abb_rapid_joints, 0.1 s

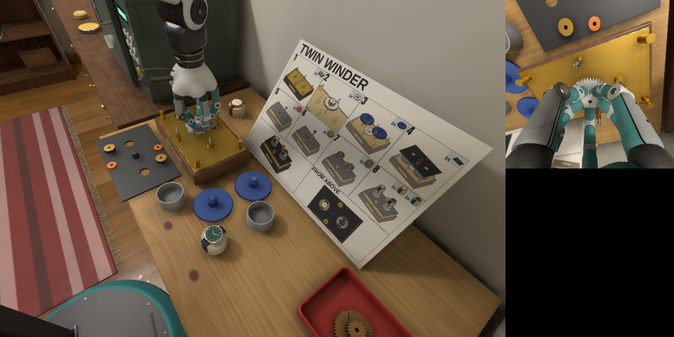R joints -31 54 97 0 28 5, 523 274 93, 0 0 -100, 90 44 0, 23, tips 0 -19 147, 18 -6 147, 12 16 147, -11 16 147, -18 -6 146. Torso joints 861. Camera 396 -240 505, 33 57 -76, 89 -45 5
MoveAbsJ [-30.5,54.2,97.4,-0.2,28.2,4.8], vmax, fine, tool0;
g_MoveTo 22.9;
Set_thumb [0.0,-18.9,147.0];
Set_index [17.8,-5.9,147.5];
Set_middle [12.0,16.3,147.0];
Set_ring [-11.2,15.5,147.3];
Set_little [-17.6,-5.5,146.2];
Set_torso [861.2];

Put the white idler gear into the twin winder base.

MoveAbsJ [-30.5,54.8,97.2,-0.2,27.8,4.8], vmax, fine, tool0;
g_MoveTo 7.8;
Set_thumb [0.0,-8.7,142.1];
Set_index [3.6,-1.2,140.3];
Set_middle [4.7,4.3,140.1];
Set_ring [-2.7,3.2,140.2];
Set_little [-7.4,0.1,140.2];
